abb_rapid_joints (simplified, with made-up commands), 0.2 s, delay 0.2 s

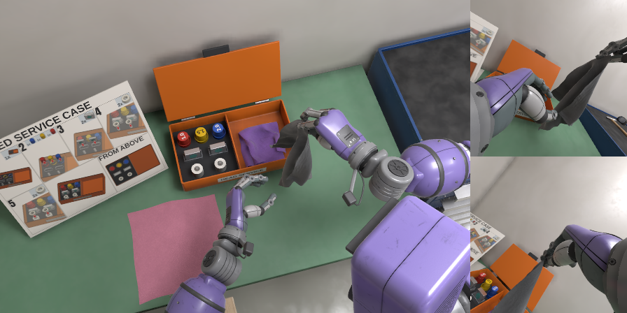R joints 87 50 -63 141 12 -72 70, 488 -54 352, 70 24 -67, 63 22 74, 0, tips 14 42 126, 25 49 125, 7 52 126, -10 43 56. L joints 32 56 -38 131 15 -20 106, 435 54 192, 20 -92 -35, -97 -13 -20, 30, tips 15 -25 124, 21 -69 125, 4 -69 125, -12 -70 121. Torso joints 493. Base. Camera 69 255 1300, 39 -13 -91, -38 -93 -3
T_ROB_R: MoveAbsJ [87.4,49.5,-63.3,140.9,11.8,-71.9,70.4], v10, fine, tool0;
T_ROB_R: g_MoveTo 0.0;
T_ROB_R: Set_thumb [13.7,41.8,125.7];
T_ROB_R: Set_index [24.8,49.2,125.4];
T_ROB_R: Set_middle [6.9,52.3,125.6];
T_ROB_R: Set_ring [-10.3,42.9,55.6];
T_ROB_L: MoveAbsJ [31.6,56.3,-37.8,130.5,14.8,-20.0,106.0], v10, fine, tool0;
T_ROB_L: g_MoveTo 29.6;
T_ROB_L: Set_thumb [15.1,-24.6,123.9];
T_ROB_L: Set_index [21.0,-69.2,125.2];
T_ROB_L: Set_middle [4.2,-69.2,125.1];
T_ROB_L: Set_ring [-12.4,-69.9,121.2];
Set_torso [493.3];
Set_base [0.0,0.0,0.0];

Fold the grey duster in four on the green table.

T_ROB_R: MoveAbsJ [87.9,46.0,-64.3,140.7,9.0,-78.8,70.6], v80, fine, tool0;
T_ROB_R: Set_thumb [16.8,63.6,118.0];
T_ROB_R: Set_index [21.4,40.6,122.1];
T_ROB_R: Set_middle [5.9,43.5,121.7];
T_ROB_R: Set_ring [-10.3,42.7,55.8];
T_ROB_L: MoveAbsJ [29.3,53.4,-36.0,132.1,11.8,-23.9,106.3], v60, fine, tool0;
T_ROB_L: Set_thumb [15.2,-24.3,123.9];
T_ROB_L: Set_index [21.0,-69.3,125.3];
Set_base [0.1,-0.2,0.0];
